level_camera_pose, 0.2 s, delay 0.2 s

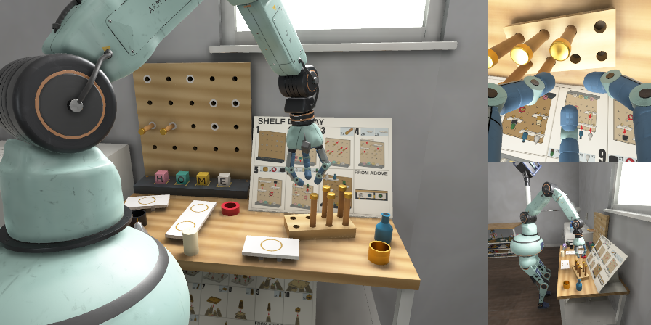R 162 348 851, 14 99 1, -80 11 59, 32, tips 0 -24 147, 21 12 147, -21 11 147. Base. Camera 502, -1 33 94, 100 2 0
R540587463514599501420511559032t500500500i500500500m500500500 B500500500

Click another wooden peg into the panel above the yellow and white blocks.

R542589456510599494423511563032m499501499
